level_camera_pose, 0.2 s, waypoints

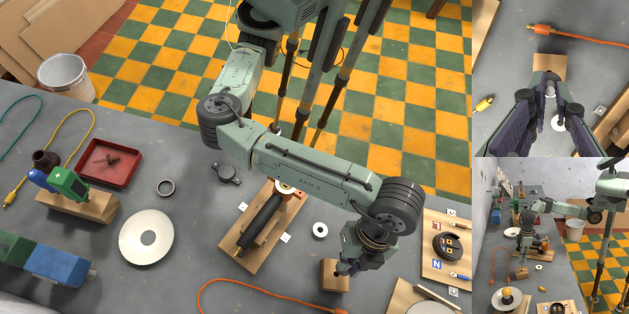R 244 684 97, -1 98 -21, -100 0 7, 12. Base. Camera 824, 0 89 47, 100 0 0
R561671274499598479400500507012 B500500500

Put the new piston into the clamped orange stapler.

R561669276499598479400500507000 B499500500
